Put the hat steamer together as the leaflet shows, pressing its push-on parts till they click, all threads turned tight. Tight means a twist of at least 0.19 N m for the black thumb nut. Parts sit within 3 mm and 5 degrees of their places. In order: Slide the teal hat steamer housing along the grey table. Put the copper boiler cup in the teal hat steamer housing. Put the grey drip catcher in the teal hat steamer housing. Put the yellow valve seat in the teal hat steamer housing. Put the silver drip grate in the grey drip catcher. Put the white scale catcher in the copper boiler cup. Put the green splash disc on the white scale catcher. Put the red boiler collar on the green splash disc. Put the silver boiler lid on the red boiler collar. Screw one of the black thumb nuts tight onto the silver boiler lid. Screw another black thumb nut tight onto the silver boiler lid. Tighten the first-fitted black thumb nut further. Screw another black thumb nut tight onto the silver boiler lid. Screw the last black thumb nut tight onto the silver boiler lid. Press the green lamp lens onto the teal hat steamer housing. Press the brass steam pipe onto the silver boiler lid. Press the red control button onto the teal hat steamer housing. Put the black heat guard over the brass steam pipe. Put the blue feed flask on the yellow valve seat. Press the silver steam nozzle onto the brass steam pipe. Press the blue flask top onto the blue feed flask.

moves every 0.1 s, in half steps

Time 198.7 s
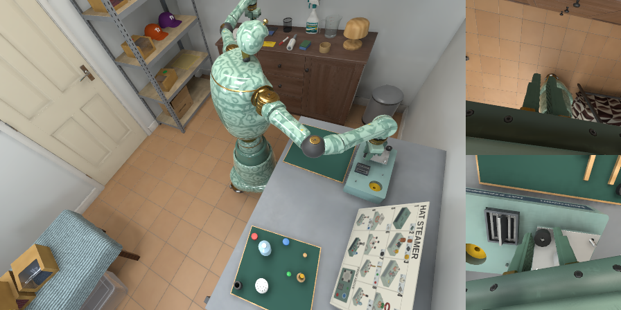C555 R614745391499600500517500598031e544689376 L500713681500600501585501447011e453687635

R498474499500498500500
R500474500501466498500
R500488500501422498500
R500498500500398500500
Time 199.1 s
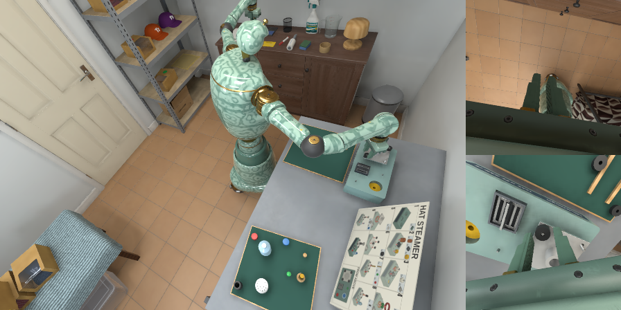C555 R614741391500600500479500598031e544689375 L500713681500600501585501447011e453687635

R500500500500390500500
R500500500500390500500
R498498499500390500500
R498498499501390498500
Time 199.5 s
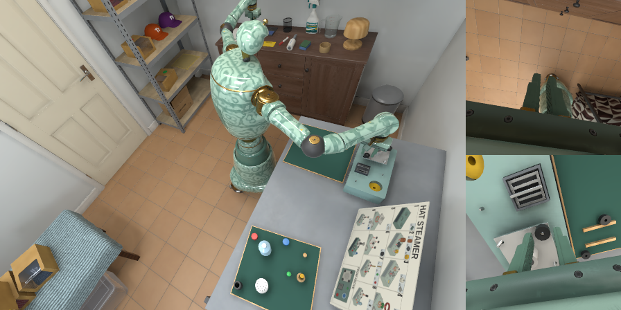C555 R614741391499600500413499550031e544689375 L500713681500600501585501447011e453687635

R500500500501392498500
R500500500500390500500
R500500500500390500500
R500498500501390498500
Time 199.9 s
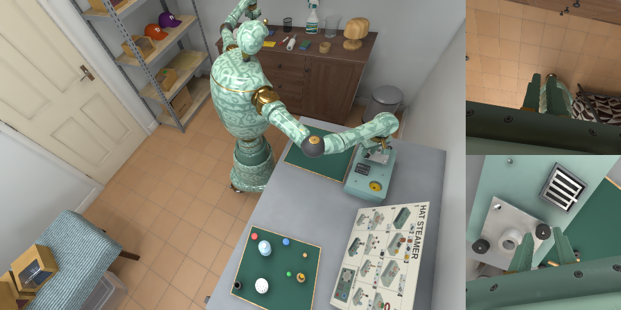C555 R614741391499600500405500469031e544689375 L500713681500600501585501447011e453687635

R498498499501390498500
R498500499500390500500
R500500500500390500500
R500500500500390500500
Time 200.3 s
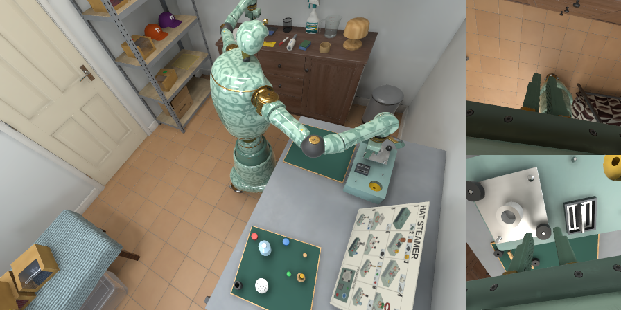C555 R614741391499600500459500409031e544689375 L500713681500600501585501447011e453687635

R500498500501390498500
R498498499501390498500
R498498499500392500500
R497488503500424500500
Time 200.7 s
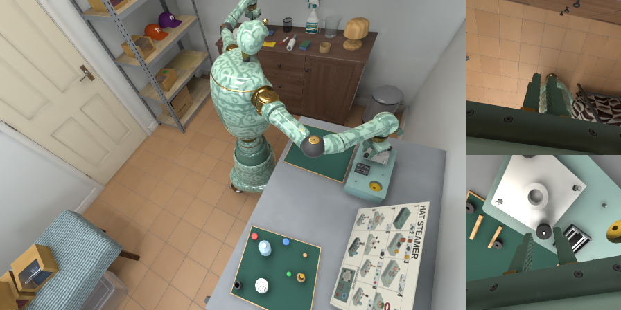C555 R614741391499600500536500407031e544689375 L500713681500600501585501447011e453687635

R494472509500466500505
R484474519500484500500
R473492530500480500506
R466510543500472500500
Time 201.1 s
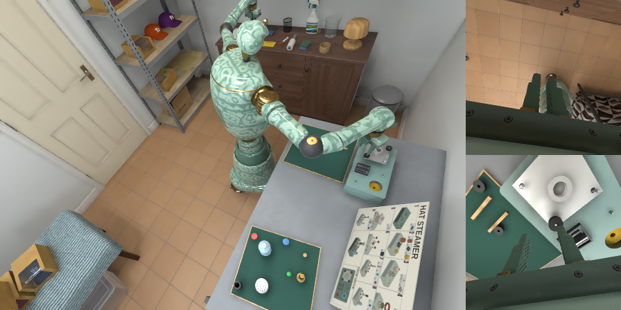C555 R610738396500600500552500415042e542688374 L500713681500600501585501447011e453687635

R458522552500466500500
R453526559500464500500
R452526561500464500500
R453528559502464501500
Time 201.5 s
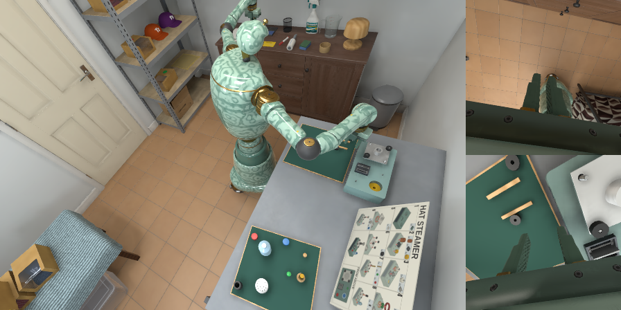C555 R600743409501600499574499432042e538688373 L500713681500600501585501447011e453687635

R454528557502464501503
R459536550500470500500
R469546540500476500500
R480550524502484501500
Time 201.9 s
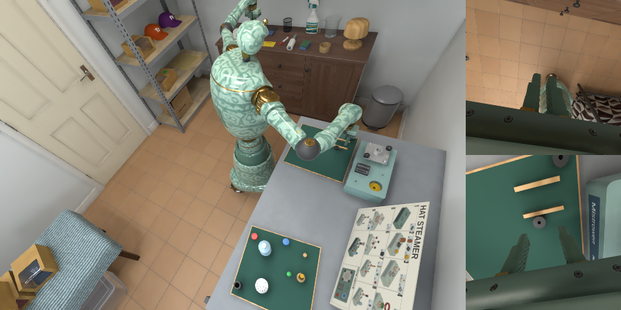C555 R592752419501600499586499450045e538689372 L500713681500600501585501447011e453687635

R491550512
R497534503
hold
hold
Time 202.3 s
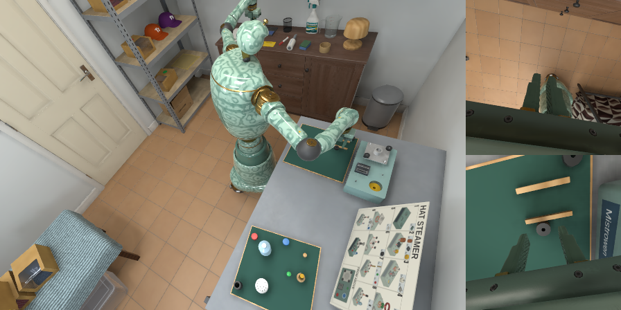C555 R592758420501600499587499451045e539690373 L500713681500600501585501447011e453687635

R501514498500500500485
R501530498
R500534500
R500526500
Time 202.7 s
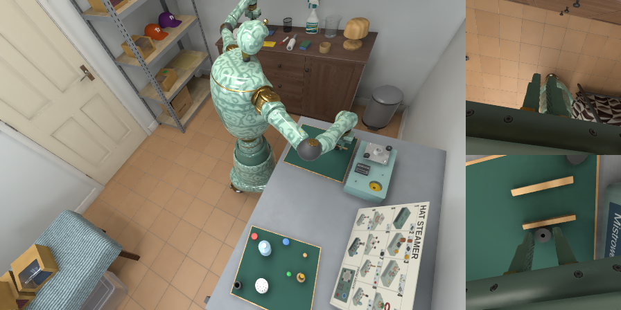C555 R592764420500600499587499451030e540691373 L500713681500600501585501447011e453687635

R500516500
R500508500
hold
hold
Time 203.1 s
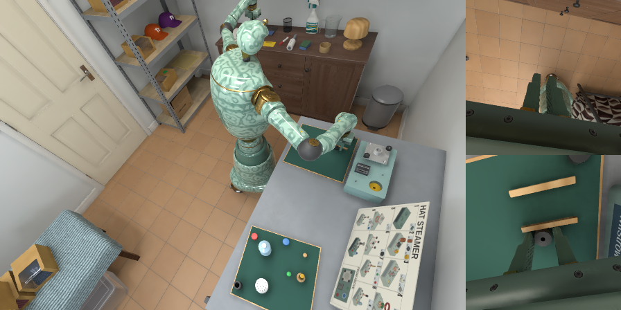C555 R592766420500600499587499451030e540691374 L500713681500600501585501447011e453687635

R500500500500502500489
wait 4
R498500499500500500494
hold
hold
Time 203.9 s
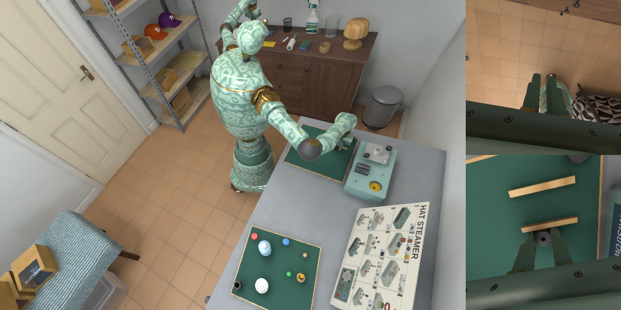C555 R592766420500600499587499450024e540691373 L500713681500600501585501447011e453687635

R501476498
R505452498500498500500
R518440492500488500500
R533442487500478500500
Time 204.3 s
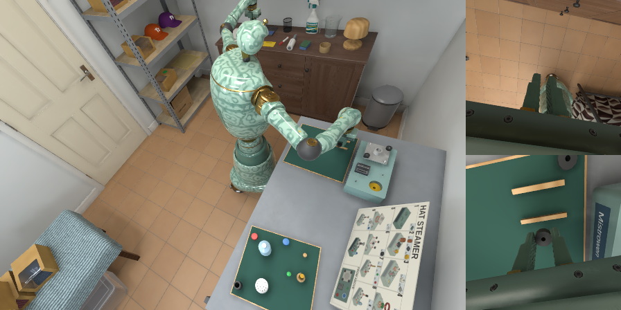C555 R595756418501600500590499455024e539690373 L500713681500600501585501447011e453687635

R548448482500470500500
R557454480500464500500
R559454476500464500500
R559454476498464499500
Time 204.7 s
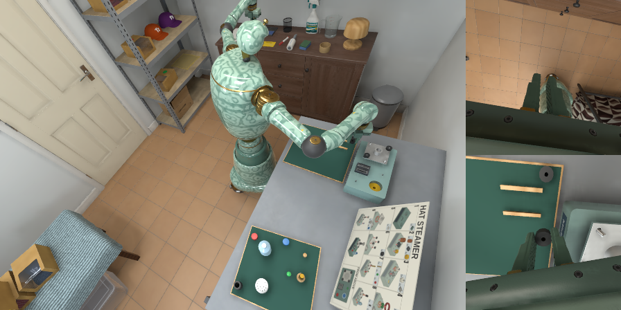C555 R607745414500600500598500480024e544690376 L500713681500600501585501447011e453687635

R561454477498462499500
R560454478498462499500
R556458477498464499500
R551464479498466499500
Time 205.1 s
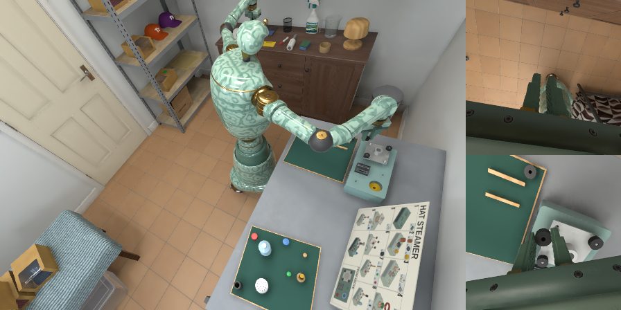C555 R620736409500600500600500507024e552689381 L500713681500600501585501447011e453687635

R538480485500474500500
R523500490500484500500
R513522494
R505534498
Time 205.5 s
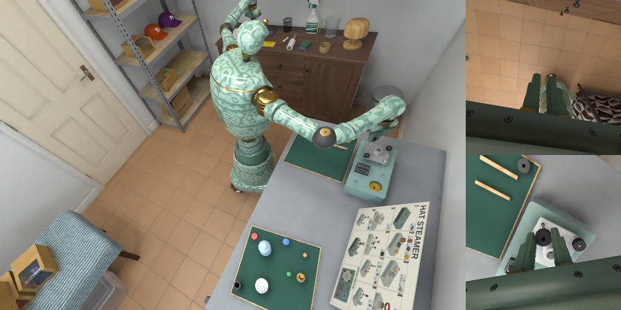C555 R624738407499600500598501517024e557689385 L500713681500600501585501447011e453687635

R500526500
R498508499
hold
hold
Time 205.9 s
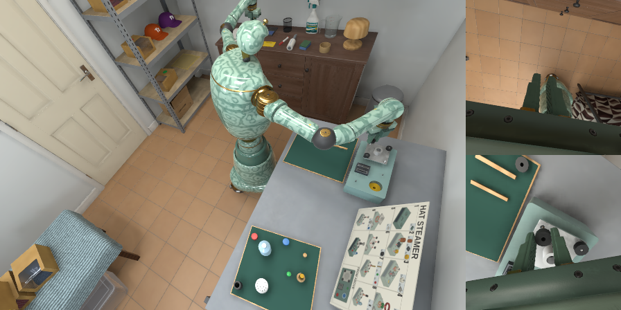C555 R624740407500600500598500517024e556690384 L500713681500600501585501447011e453687635

R498502499
R497504501
R497506501
hold
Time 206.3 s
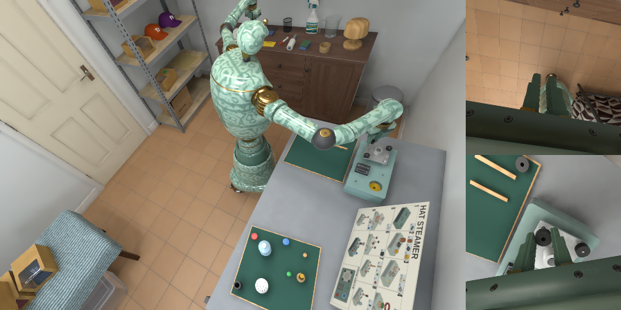C555 R624741407500600500598500517024e556691384 L500713681500600501585501447011e453687635

R500506500
R500510500
R500512500
R498510499
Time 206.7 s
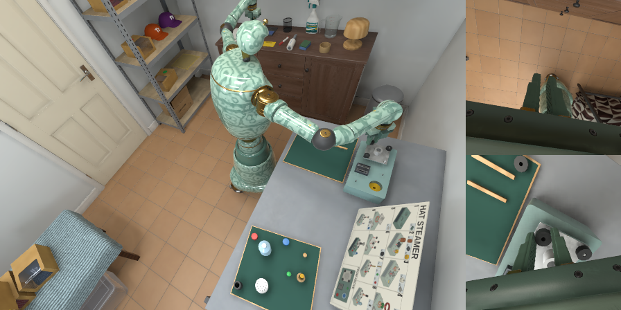C555 R624743407500600500599500517024e556691384 L500713681500600501585501447011e453687635

R498508499
R498506499500506500500
R498504499498544499500
R500500500500586500500
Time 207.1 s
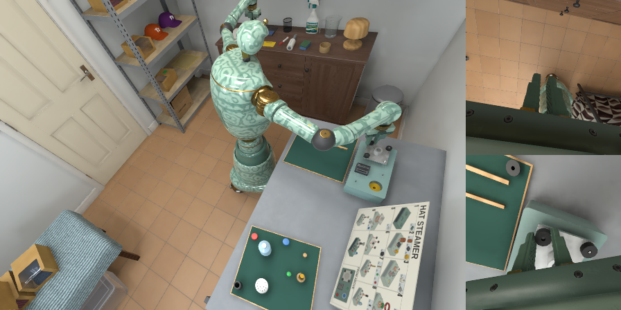C555 R624744407500600499600500495024e556692384 L500713681500600501585501447011e453687635

R500500500500602500500
R500500500500606500500
R501500498500606500500
R501500498500606500500
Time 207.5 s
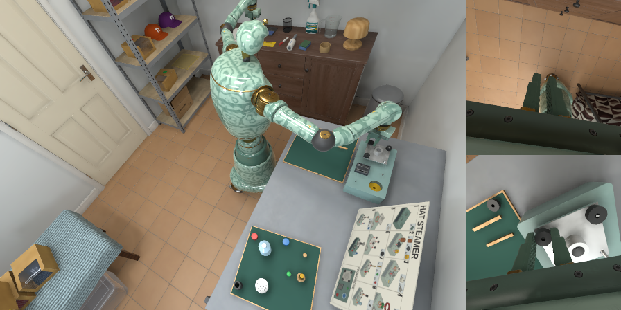C555 R624744407500600500565500424024e556693384 L500713681500600501585501447011e453687635

R501500498500606500500
R501500498500608500500
R501500498500608500500
R499500497500606500500
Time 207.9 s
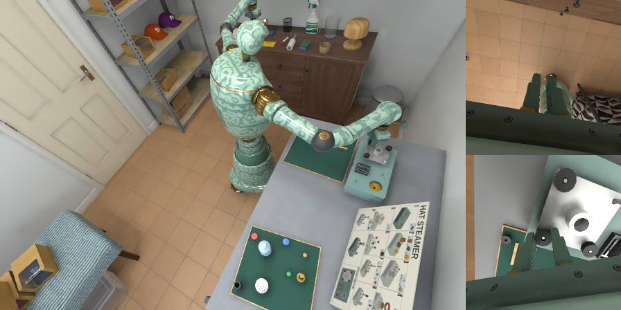C555 R624744407500600500490500400024e556695385 L500713681500600501585501447011e453687635

R499500497500606500500
R499500497500606500500
R499500497498608499500
R499500497500608500500
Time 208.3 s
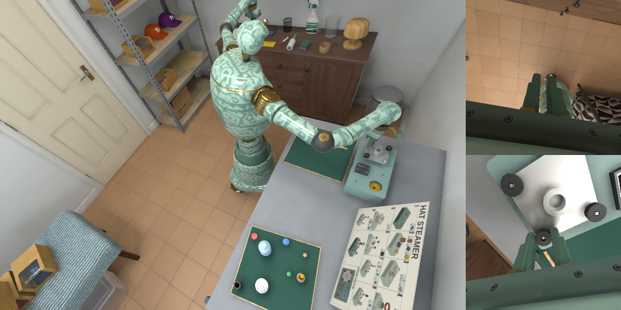C555 R624744407500600500421500439024e556697385 L500713681500600501585501447011e453687635

R499500497500606500500e500502500
R499500497500606500500
R499500497500606500500
R499500497498606499500
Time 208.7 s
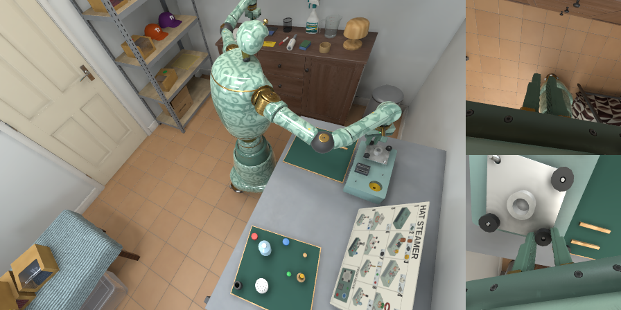C555 R624744407500600500401500514024e556698385 L500713681500600501585501447011e453687635

R499502497498608499500
R499502497500608500500
R499502497500606500500
R499502497500606500500
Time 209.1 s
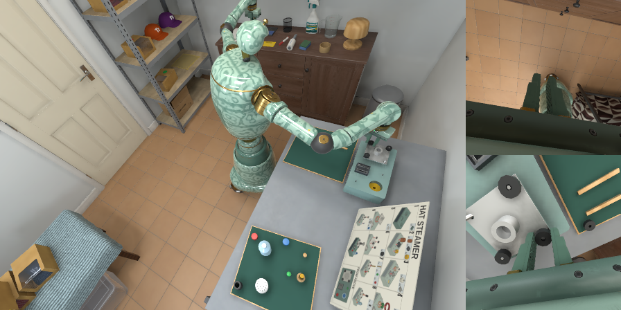C555 R624744407500600500442500581024e556700385 L500713681500600501585501447011e453687635

R499502497500606500500
R498502499500600500500
R499502497500562500500
R499502497500522500500
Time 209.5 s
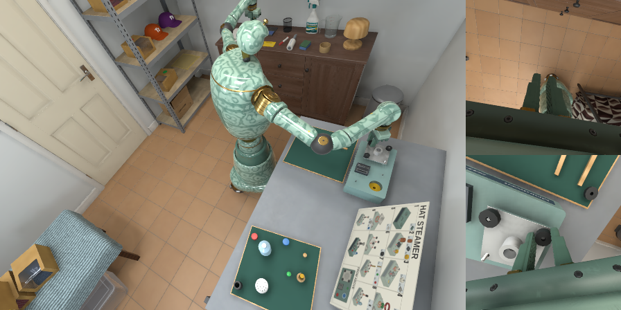C555 R624744407500600500496500600024e556702386 L500713681500600501585501447011e453687635

hold
hold
R499502497500498500510
R499502497500498500507
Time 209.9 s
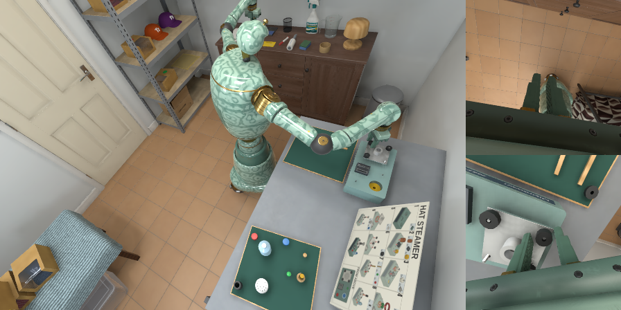C555 R624745407500600500496500600033e556702386 L500713681500600501585501447011e453687635

R498500499500492500500
R497498501500454500500
R499498502500412500500
R500498500500394500500
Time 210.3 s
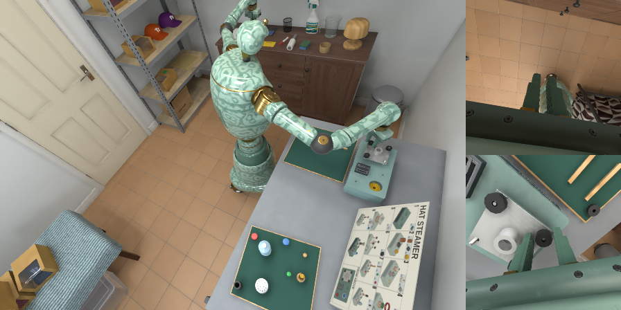C555 R624745407500600500453500589031e556701386 L500713681500600501585501447011e453687635

R500500500500392500500
R500500500500392500500
R500498500500390500500
R498498499500392500500
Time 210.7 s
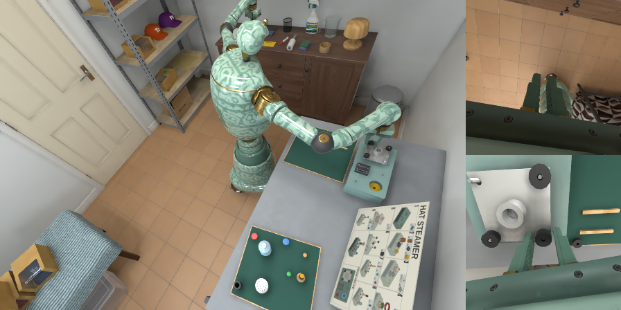C555 R624745407500600500403500526031e556698385 L500713681500600501585501447011e453687635

R498500499500392500500
R500500500500392500500
R500498500500392500500
R500498500500392500500
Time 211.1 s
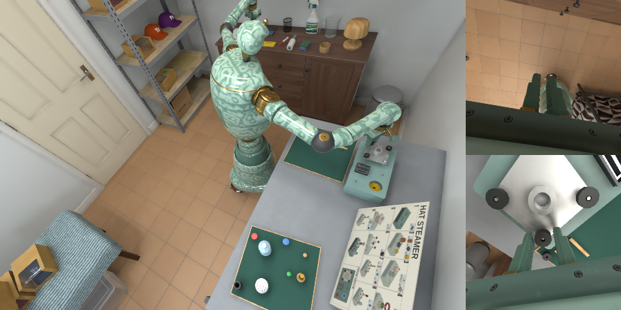C555 R624745407500600499415499447031e556696385 L500713681500600501585501447011e453687635

R500500500500392500500
R500500500500392500500
R498500499500392500500
R498498499500392500500
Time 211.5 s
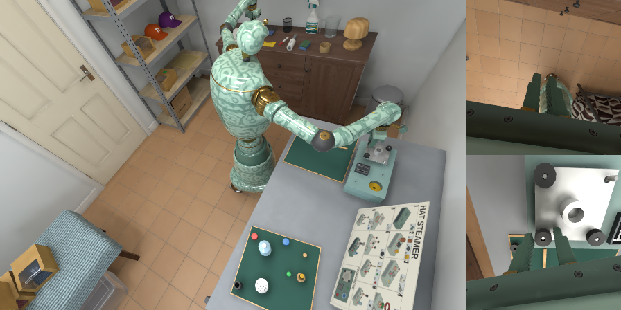C555 R624745407500600499481499402031e556695385 L500713681500600501585501447011e453687635

R500498500500392500500
R500498500500392500500
R499500497500392500500
R499500497502392501500
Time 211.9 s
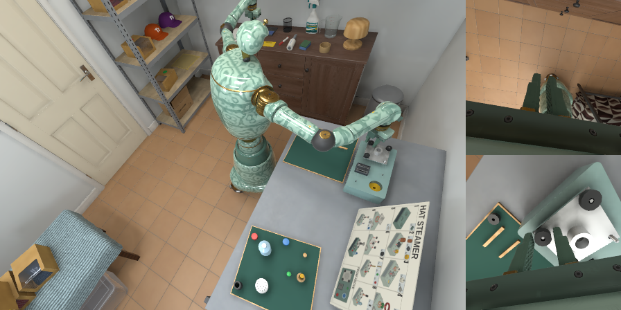C555 R624745407500600499559499420031e556693384 L500713681500600501585501447011e453687635

R500500500502390501500
R500498500500392500500
R500498500500392500500
R500500500500392500500
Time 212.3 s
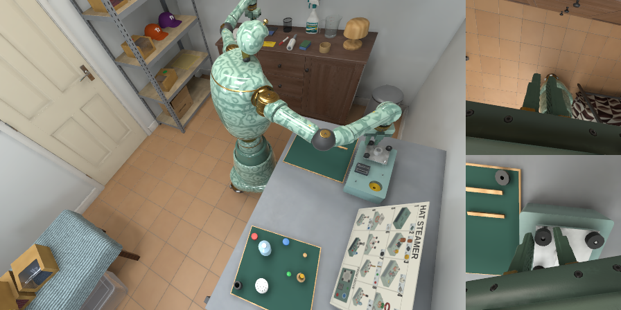C555 R624745407500600499599500489031e556692384 L500713681500600501585501447011e453687635

R500500500500390500500
R500498500500392500500
R497500501500392500500
R497500501500392500500
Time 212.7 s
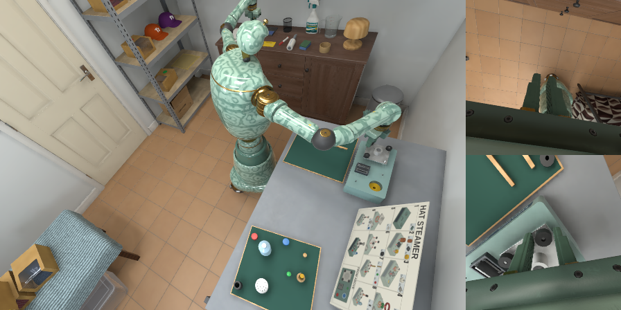C555 R624745407500600499576500565031e556691384 L500713681500600501585501447011e453687635

R500500500499400502500
R501498498499436502500
R500498500500478500500
hold
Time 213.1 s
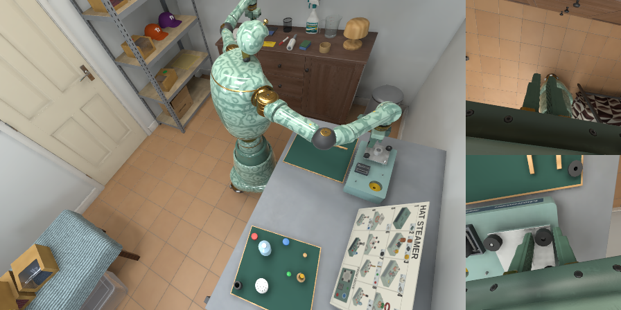C555 R624745407500600499545501589031e556690384 L500713681500600501585501447011e453687635

R498500499500500500491
hold
R498500499500508500500
R498500499500548500500
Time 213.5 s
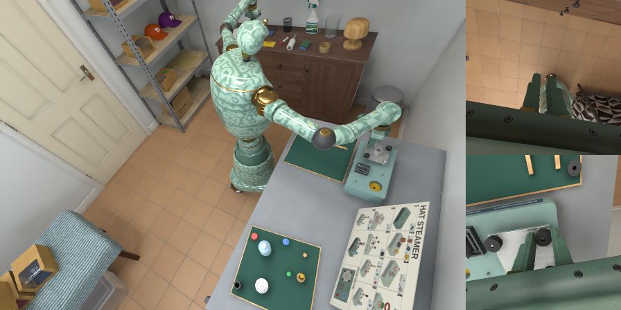C555 R624745407500600499551501586024e556690384 L500713681500600501585501447011e453687635

R498500499500588500497
R498500499500606500500
R498500499500608500497
R498500499500608500497
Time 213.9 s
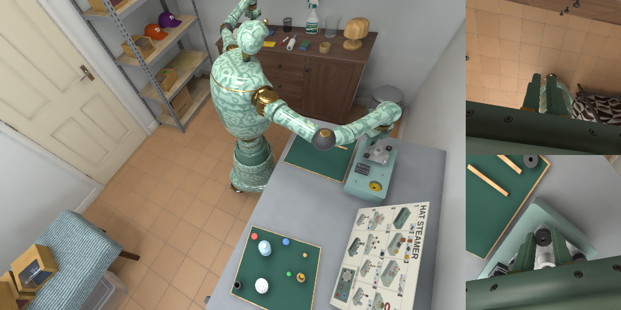C555 R624745407500600499597501524024e556691384 L500713681500600501585501447011e453687635

R498500499501610498497
R498500499500610500497
R498500499500610500500
R498500499500610500500
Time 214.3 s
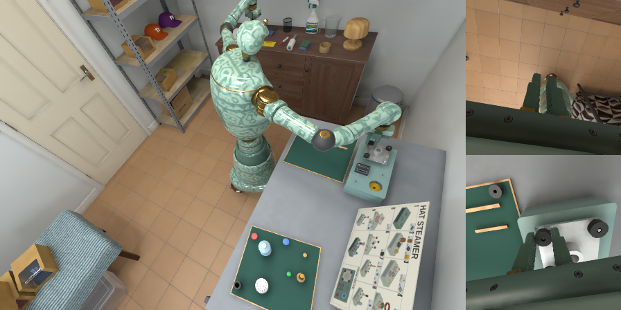C555 R624745407500600500583500445024e556693384 L500713681500600501585501447011e453687635

R498500499500610500500
R498500499500608500497
R498500499500608500497
R498500499500610500500
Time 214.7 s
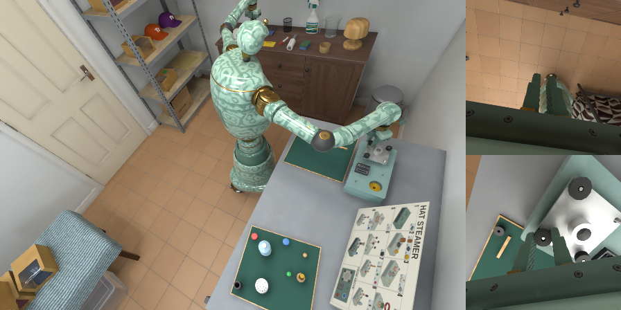C555 R624745407500600500516500401024e556694384 L500713681500600501585501447011e453687635

R498500499500610500497
R498500499500608500497
R498500499500608500497
R499500497500610500500
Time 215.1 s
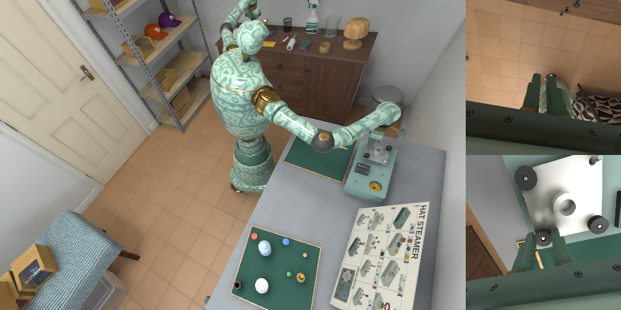C555 R624745407500600500438500422024e556696384 L500713681500600501585501447011e453687635

R499500497500610500500
R499500497500608500500
R498500499500608500500
R498500499500610500500
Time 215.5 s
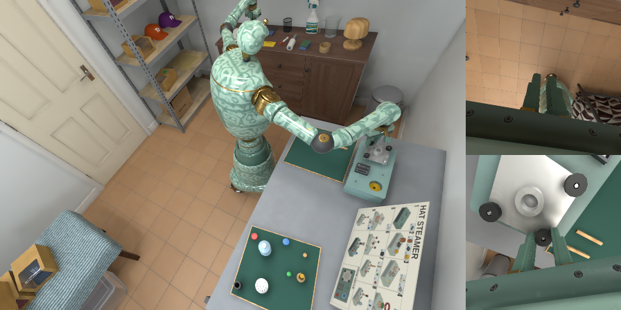C555 R624745407500600500400500493024e556698385 L500713681500600501585501447011e453687635

R498500499500610500500
R499500497500610500500
R499500497500610500500
R499500497500610500500
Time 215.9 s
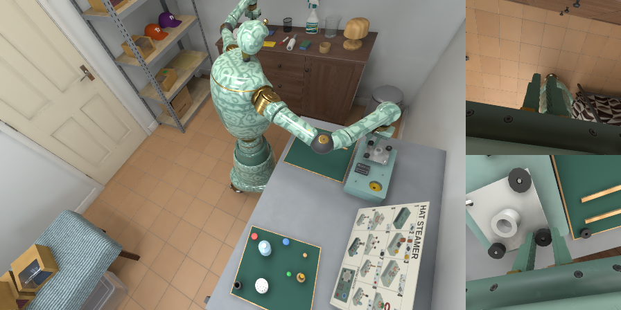C555 R624745407500600500427500569024e556700385 L500713681500600501585501447011e453687635

R499500497500608500497
R499500497500610500497
R498500499500602500500
R498500499500562500500
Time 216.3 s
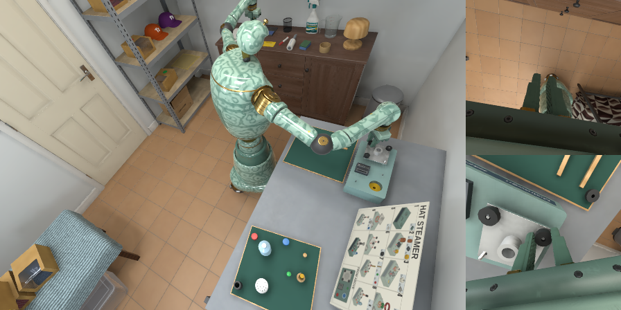C555 R624745407500600500495500600024e556703386 L500713681500600501585501447011e453687635

R498500499500522500500
hold
hold
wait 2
R499500497500498500510
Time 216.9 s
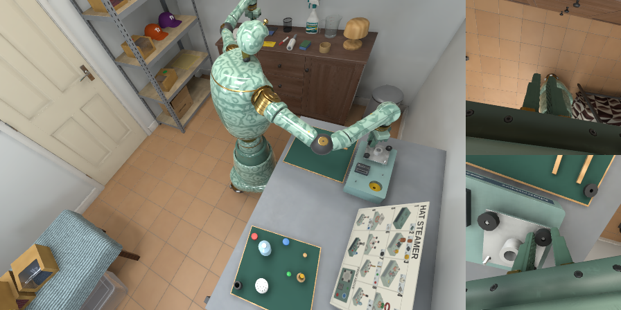C555 R624745407500600500500500600024e556703386 L500713681500600501585501447011e453687635

R499500497500498500506
hold
hold
R499500502500474500500
